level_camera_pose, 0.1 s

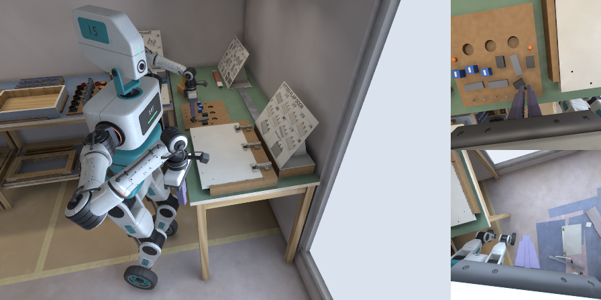R -139 748 631, 0 100 0, -19 0 -98, 0. L -192 953 1499, 0 100 0, 21 0 -98, 8. Base. Camera 1028, 1 64 77, 100 -1 0
R465687408500600500481500402000 L452738625500600500521500402008 B500500500

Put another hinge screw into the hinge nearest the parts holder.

L463737619500600500521500402000
